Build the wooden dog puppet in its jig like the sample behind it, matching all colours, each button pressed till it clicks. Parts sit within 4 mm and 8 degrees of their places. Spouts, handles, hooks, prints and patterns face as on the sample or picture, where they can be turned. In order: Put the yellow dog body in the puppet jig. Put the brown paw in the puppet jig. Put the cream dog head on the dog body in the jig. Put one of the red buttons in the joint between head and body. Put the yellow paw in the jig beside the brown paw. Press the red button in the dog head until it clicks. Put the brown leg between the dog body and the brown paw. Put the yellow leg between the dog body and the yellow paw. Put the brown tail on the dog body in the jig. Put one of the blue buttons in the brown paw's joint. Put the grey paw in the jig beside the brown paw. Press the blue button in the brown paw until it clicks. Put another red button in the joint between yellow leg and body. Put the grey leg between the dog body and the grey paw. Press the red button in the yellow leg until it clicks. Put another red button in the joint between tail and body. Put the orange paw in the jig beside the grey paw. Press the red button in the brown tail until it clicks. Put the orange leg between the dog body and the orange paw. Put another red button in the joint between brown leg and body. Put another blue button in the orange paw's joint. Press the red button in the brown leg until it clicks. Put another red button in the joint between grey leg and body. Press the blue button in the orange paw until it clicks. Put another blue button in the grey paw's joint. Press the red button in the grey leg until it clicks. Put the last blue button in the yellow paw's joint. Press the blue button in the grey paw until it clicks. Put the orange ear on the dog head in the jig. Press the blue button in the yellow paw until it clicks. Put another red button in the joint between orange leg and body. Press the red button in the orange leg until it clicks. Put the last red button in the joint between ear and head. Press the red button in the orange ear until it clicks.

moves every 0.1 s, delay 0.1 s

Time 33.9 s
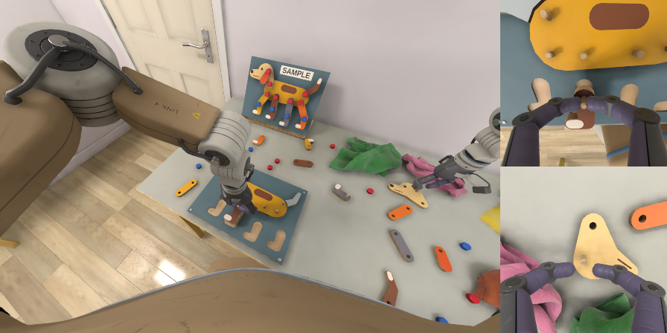C554 R653631321499600500401500489020t500482630i500518631e628540276 L491627300500600500589500455003t500510629i500491630e446527301 E500553

hold
R498499498 L499500498500501501500
R498501498500499500500 L499503498500501502500
R498505499 L499508498
R498508499 L499512499500500502500
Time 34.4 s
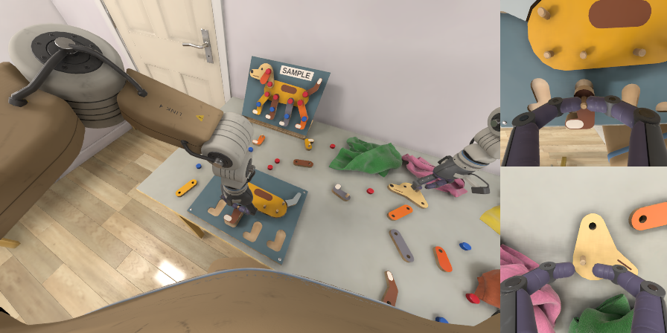C554 R652632321499600500401499488020t500482630i500518631e628540277 L491628300498600500589502454003t500510629i500491630e447528300 E500553

R498510498 L499510499
R498510498 L499506499
R499506498
R498502498
